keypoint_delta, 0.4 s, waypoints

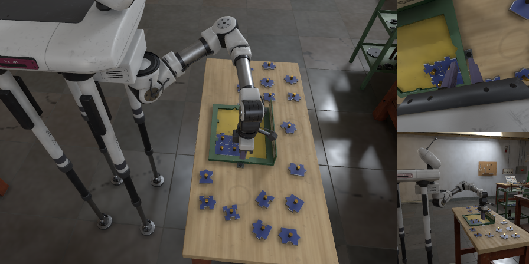R 159 850 580, 0 100 0, -9 0 -100, 26. Base. Camera 916, 0 78 62, 100 0 0

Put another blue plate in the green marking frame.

R525500357501501500501500500
